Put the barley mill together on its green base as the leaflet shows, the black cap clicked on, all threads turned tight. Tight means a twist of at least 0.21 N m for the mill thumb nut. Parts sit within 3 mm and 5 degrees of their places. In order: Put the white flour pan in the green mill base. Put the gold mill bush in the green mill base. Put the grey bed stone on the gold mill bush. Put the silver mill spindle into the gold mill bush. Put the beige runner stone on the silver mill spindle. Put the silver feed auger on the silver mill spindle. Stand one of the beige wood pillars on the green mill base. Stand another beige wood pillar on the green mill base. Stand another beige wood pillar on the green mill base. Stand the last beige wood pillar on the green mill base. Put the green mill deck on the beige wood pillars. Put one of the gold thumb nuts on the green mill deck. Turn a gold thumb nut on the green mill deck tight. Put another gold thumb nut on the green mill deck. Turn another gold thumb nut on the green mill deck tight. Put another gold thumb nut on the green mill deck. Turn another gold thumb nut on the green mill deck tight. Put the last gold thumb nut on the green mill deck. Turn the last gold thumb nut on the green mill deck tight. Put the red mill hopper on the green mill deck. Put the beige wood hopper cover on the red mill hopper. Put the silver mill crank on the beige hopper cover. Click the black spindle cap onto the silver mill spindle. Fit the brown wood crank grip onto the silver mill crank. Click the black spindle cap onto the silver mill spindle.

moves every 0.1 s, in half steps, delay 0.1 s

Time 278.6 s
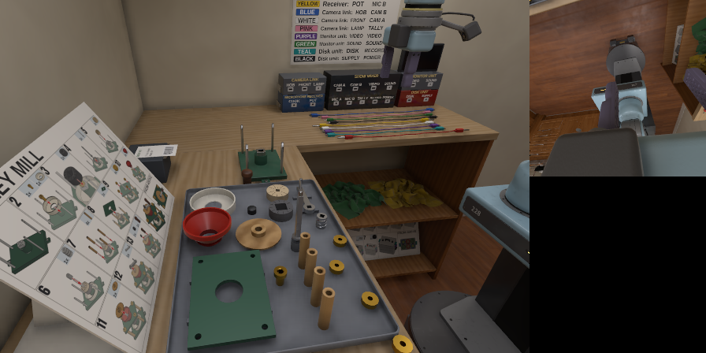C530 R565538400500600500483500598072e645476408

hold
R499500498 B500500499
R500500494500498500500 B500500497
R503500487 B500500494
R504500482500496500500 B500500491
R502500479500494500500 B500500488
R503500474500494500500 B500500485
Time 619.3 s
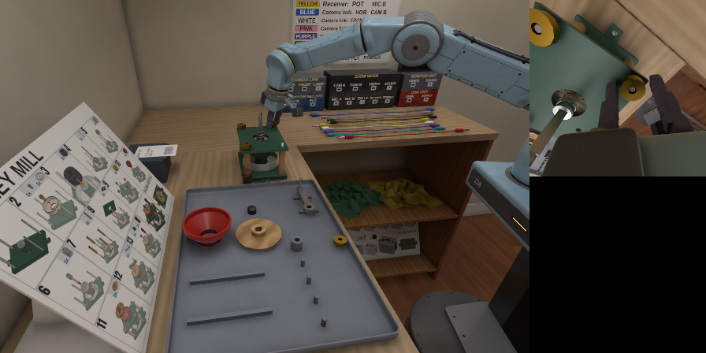C530 R501589478481598510547500588036e584520442

R511498496498408501500
R513500499498408501500
R514500504500410500500
R513500502500408500500
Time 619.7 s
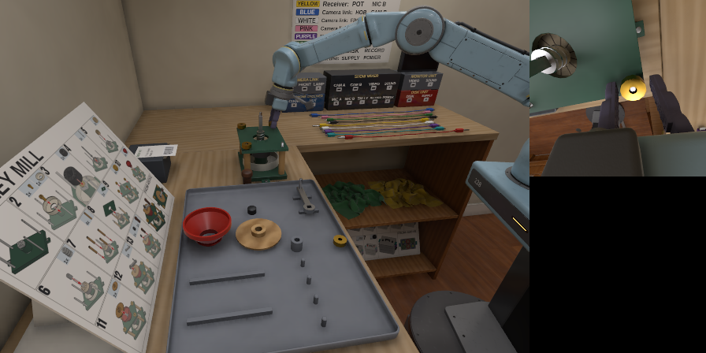C530 R503589477478597496487501599036e588517452

R512502505500408500500e504538544
R507502508500414500500e502554545
R506500510500420500488e495566537
R503500510498450501500e495548519
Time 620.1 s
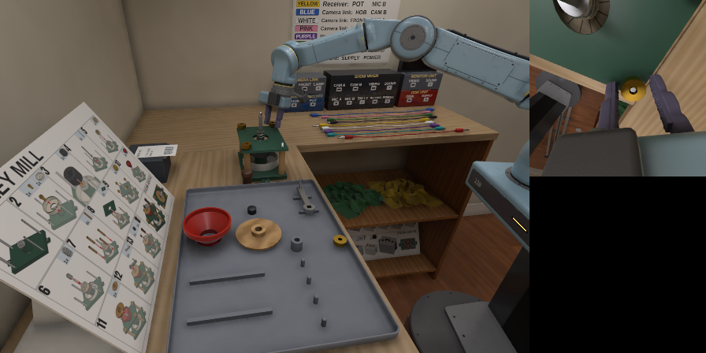C530 R506589478486597482422500563036e589525461

hold
hold
R503500496500504500500
R499500494500532500497e502470492
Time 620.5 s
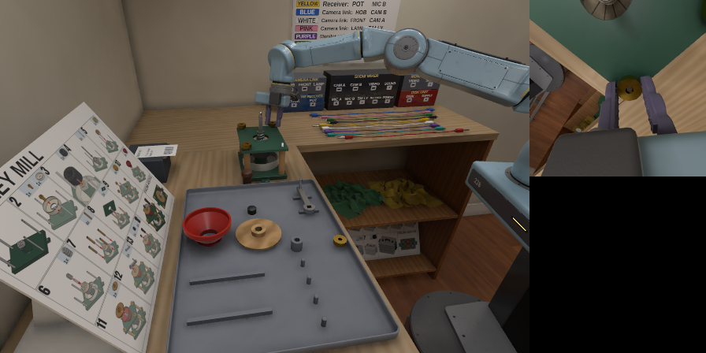C530 R506589479490597479410500544026e588531464

R495500491499566498500e502448471
R492500493501584497500e499446457
R490500494501590497500e500452454
R491500496500590500500e497462458
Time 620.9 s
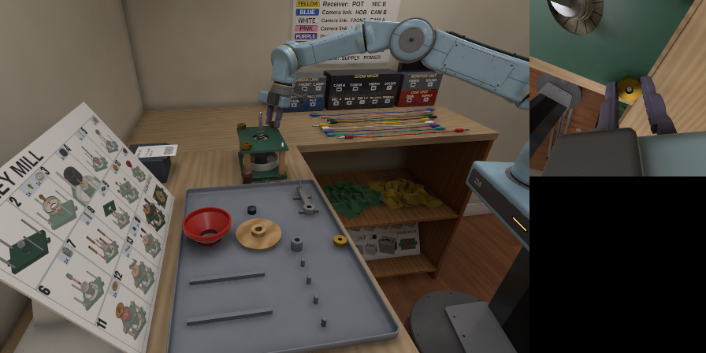C530 R505589478483597485434501576026e588523459

R490500499500590500500
R488500500500592500500
R489500501500594500500
R489500504502596499500
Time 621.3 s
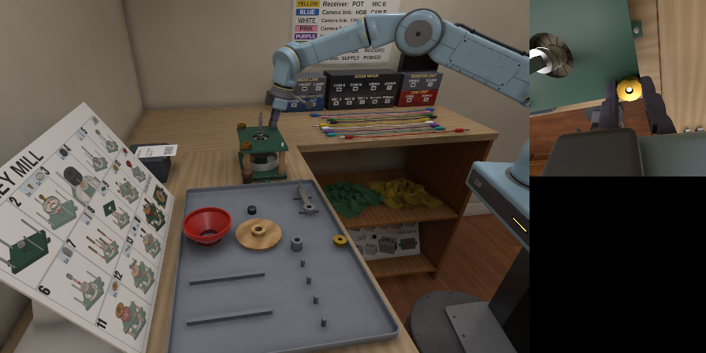C530 R503589478478597496487501599026e587517450

R490500506502598499500
R490500508500600500500
R492500511500604500500
R495498512501604502500
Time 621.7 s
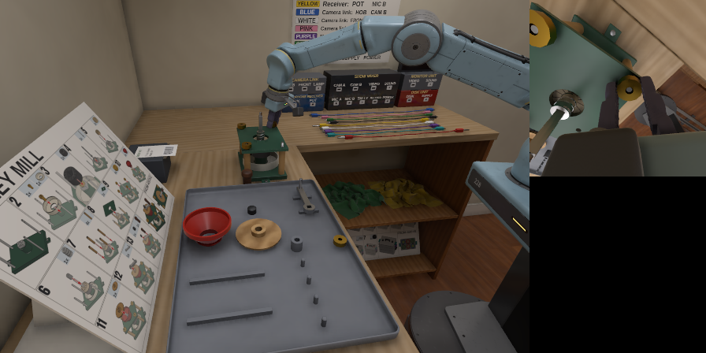C530 R501589479483598514563500578026e582522440

R496498509501580502500
R498498505501540502500
hold
hold
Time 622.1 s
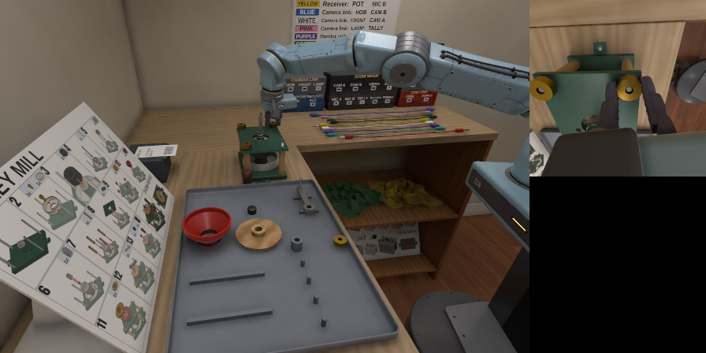C530 R500589481493598521594500533026e579532439

R500500500500500500511
hold
hold
hold
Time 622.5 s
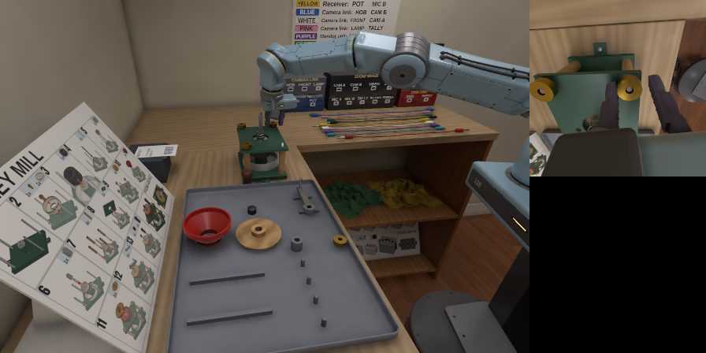C530 R500589481493598521595500532037e579533439

R500500500500494500500
R500500496500456500500
R499500489500418500500
R503498485500402500500
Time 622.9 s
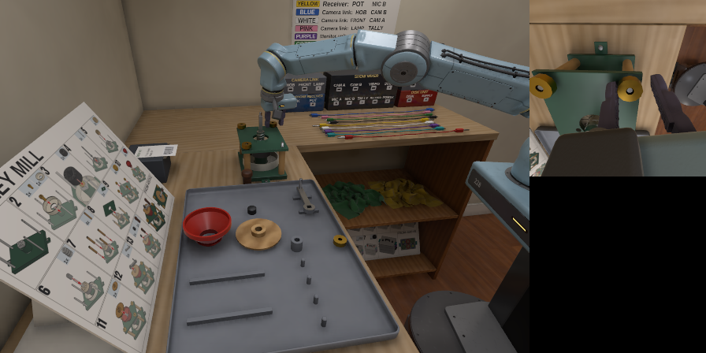C530 R500589481490598520589500545037e579530439

R507498487500400500500
R511498491500402500500
R512498493500404500500
R513500495498406501500
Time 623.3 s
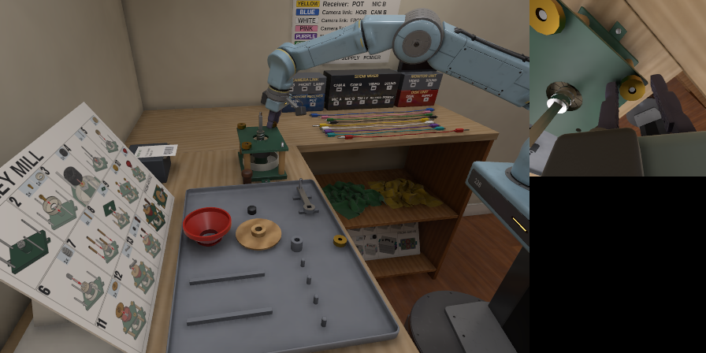C530 R501589478480598508536500593037e584519443

R514500497498408501500
R512500500500410500500
R513500502500408500500
R512502505500410500500
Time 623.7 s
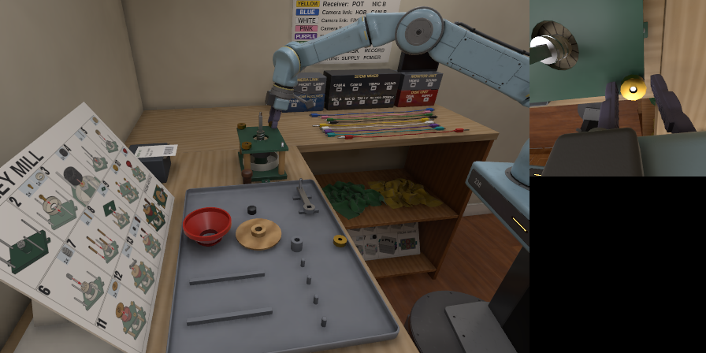C530 R504589477478597494476501597037e588518453

R508500507498412501500e502548545
R507500508498414501484e496564546
R505502513500440500500e494556526
R503500505500474500500e496528509
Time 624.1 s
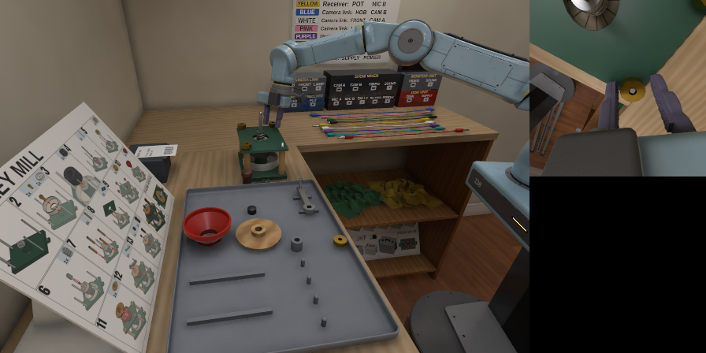C530 R506589478488597480416501554037e588528462

hold
hold
R503500496
hold
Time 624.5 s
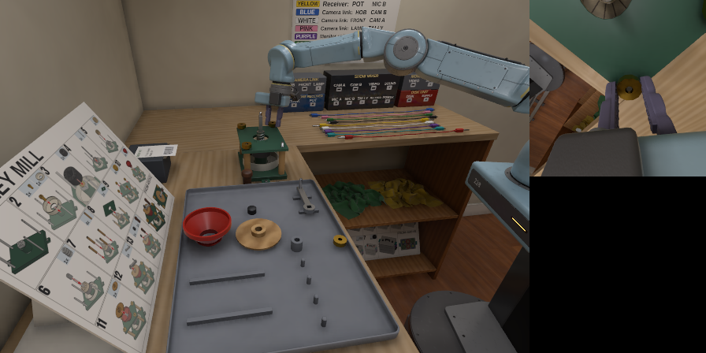C530 R506589479490597479410500544025e588532463

R503500496500500500490
hold
hold
hold
R499500494499524498500e504480491
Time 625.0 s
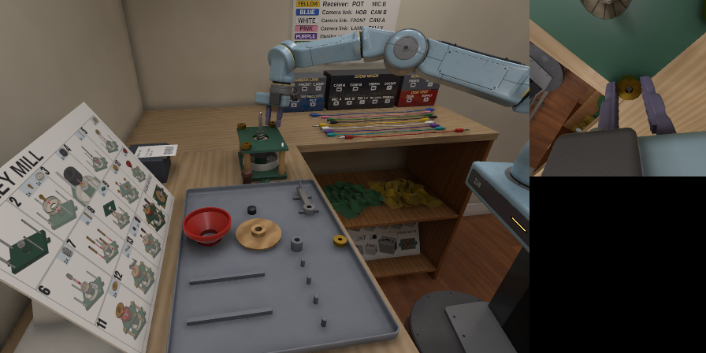C530 R506589479490597479410500544025e588532464

R495500491499560498500e504452475
R492500490499582498500e503442464
R492500493500586500500e502446462
R490500494500588500500e499458462
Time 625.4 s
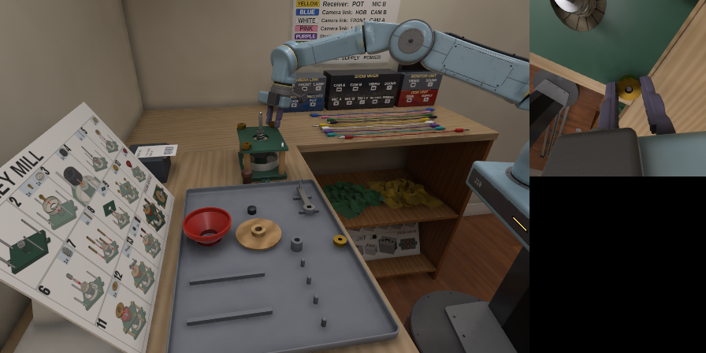C530 R505589479485597483426500567025e589524460

R489500497499592498500e494474460
R489500497499592498500e489484456
R488500500500592500500e485492451
R489500501500582500500e484502459
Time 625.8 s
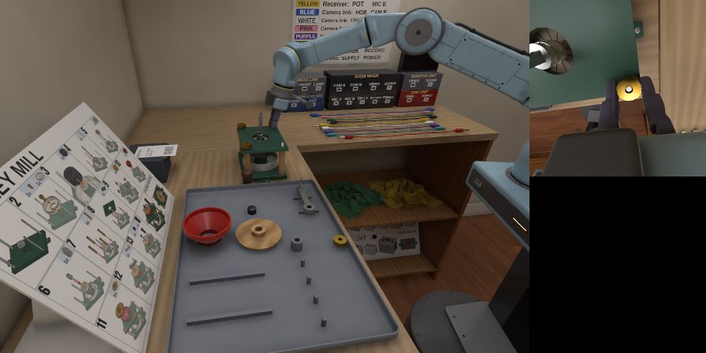C530 R503589478477597497490501600025e588517451

R492500502500550500500
hold
R497500499500504500500
hold
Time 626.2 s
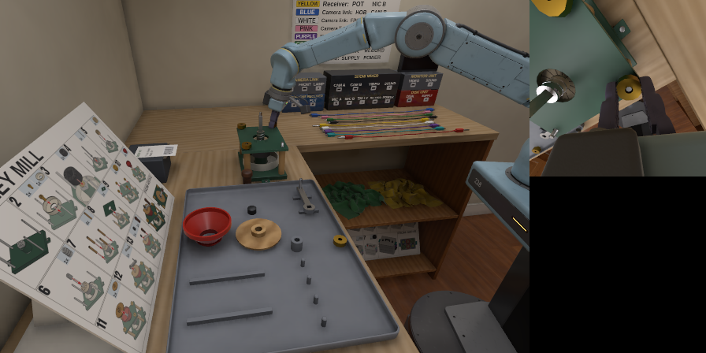C530 R502589478478597506528500596025e586518446

hold
R495500503500542500500
R491500505500580500500
R493500504500562500500
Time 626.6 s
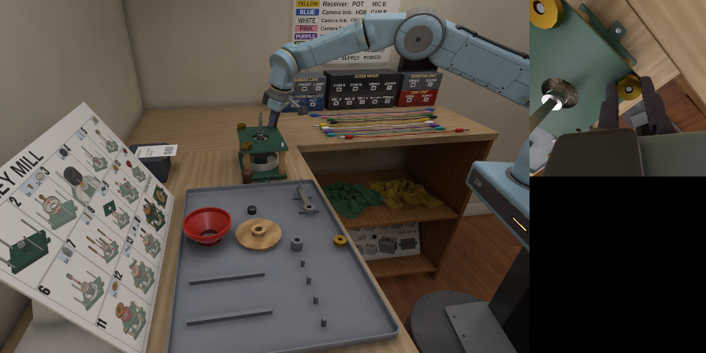C530 R502589479480597510547500588025e585518444

R497500502500526500500
hold
hold
R497500502500518500500
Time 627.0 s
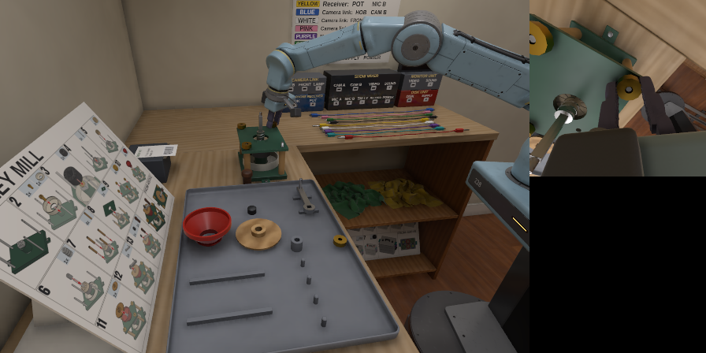C530 R501589479482598514562500578025e583521441

R496500505500532500500
R497500504500526500500
hold
hold
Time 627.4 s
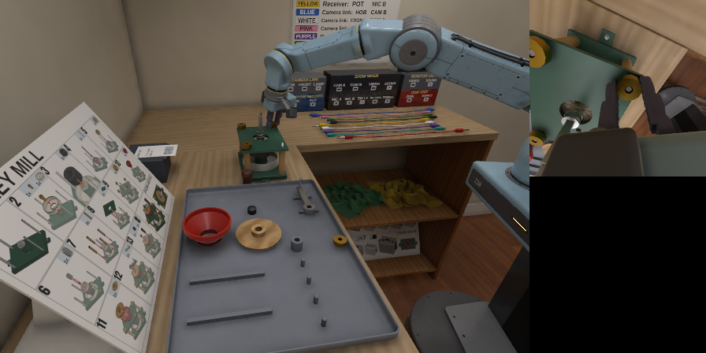C530 R501589479485598516572500569025e582523440

R498500501500504500512
hold
hold
hold
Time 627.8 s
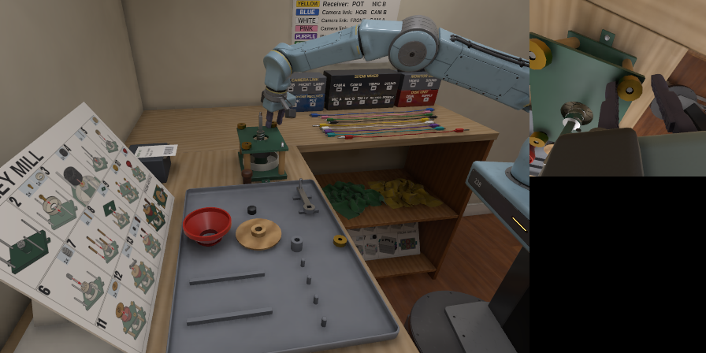C530 R501589479485598516573500568037e582524440

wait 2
R497494499
R495488496
R496480497
R499468498
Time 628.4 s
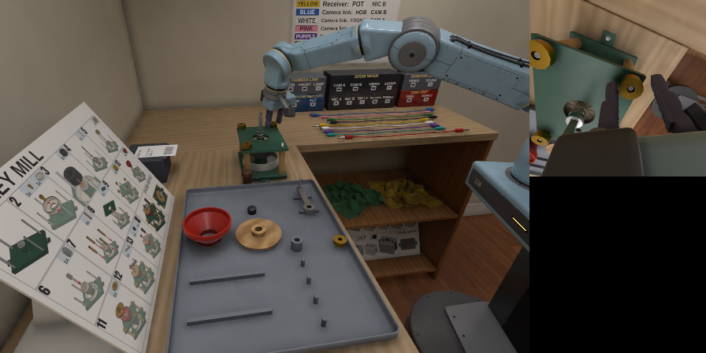C530 R500588479485598516574500568037e582524440

R504446491
R511432474500498500500
R519452444499486498500
R527486417497474495500
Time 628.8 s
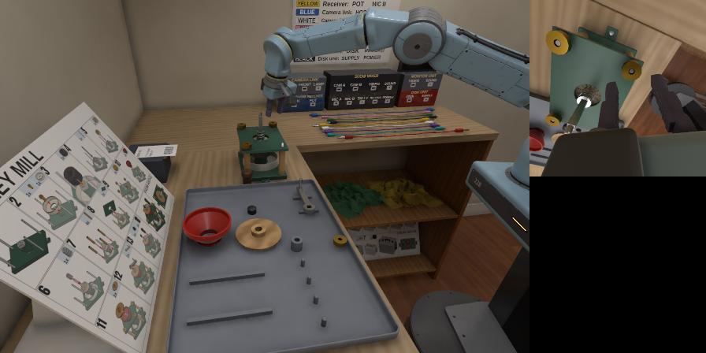C530 R501578476485598516573500568037e583518438

R534514397494470494500
R536528388495470496500
R541532384497468495500
R540532386496468493500
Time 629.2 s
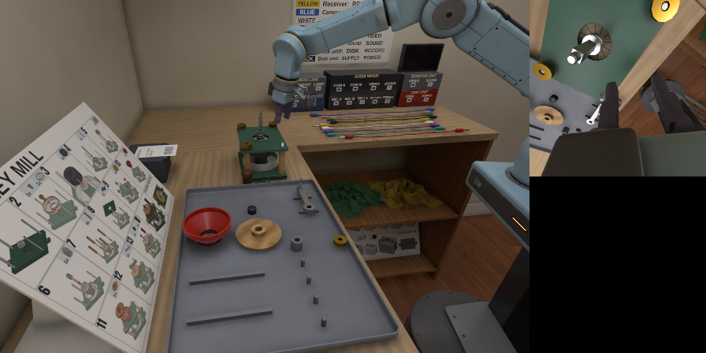C530 R508579456485598510557500582037e589503427

R538534387496470493500
R538534387496470493500
R540534386498470492500
R539532389499470494500
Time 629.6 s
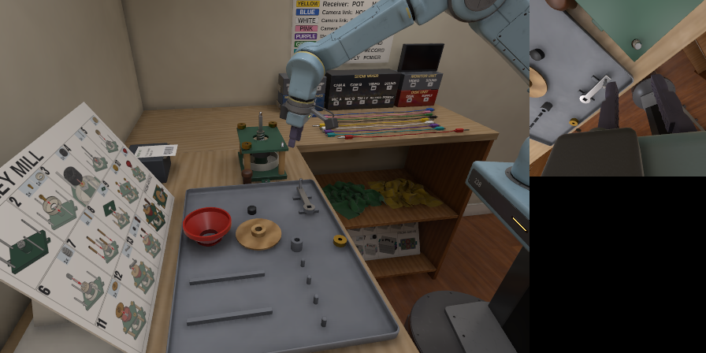C530 R517586431488599504536500593037e593497416

R538534387499470494500
R539534385498470492500
R539532389499470494500
R540532391499470494500
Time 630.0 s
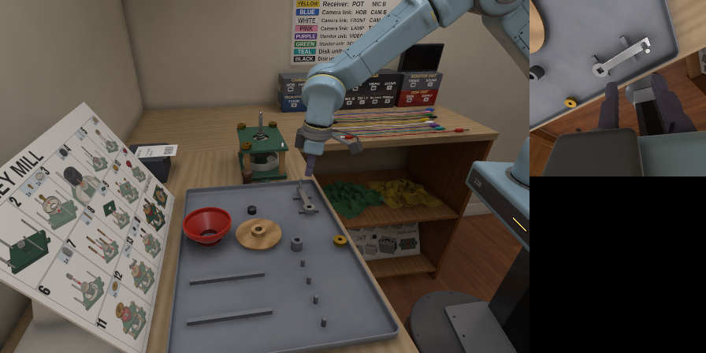C530 R525593406493600501514500599037e595495406

R539534389499470494500
R539534389501470493500
R537530402501472493500
R530524417500478496500
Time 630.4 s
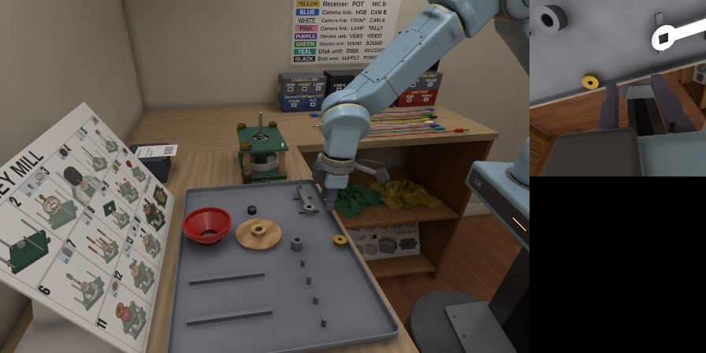C530 R534601382497600500491500600037e596497395

R520518441500484496500
R513512461501490497500
R506506483
R503500496500498500500
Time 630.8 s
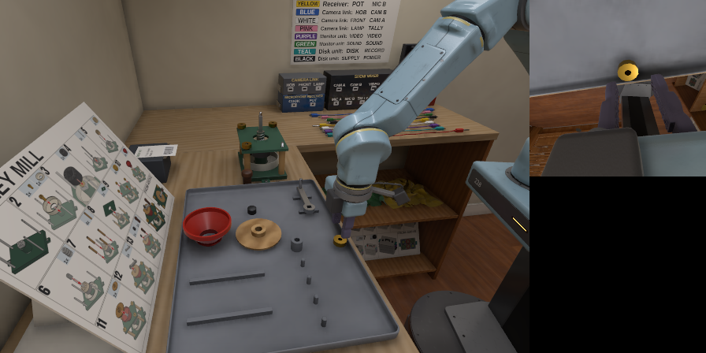C530 R539605368500600500478500598037e597500388

hold
hold
R500512500
R498526501
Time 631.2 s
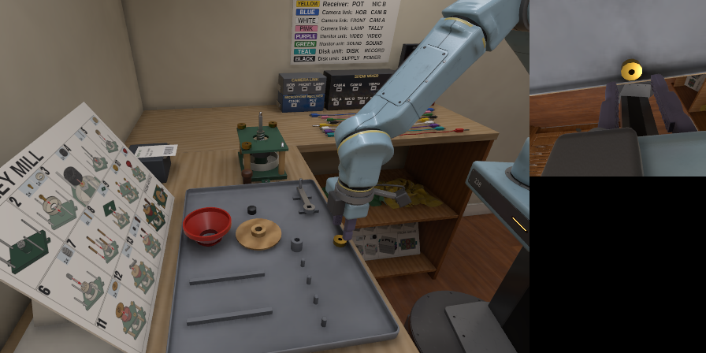C530 R540605368500600500477500597037e597500388

R497532504
R498528505
R500522504
R499516503
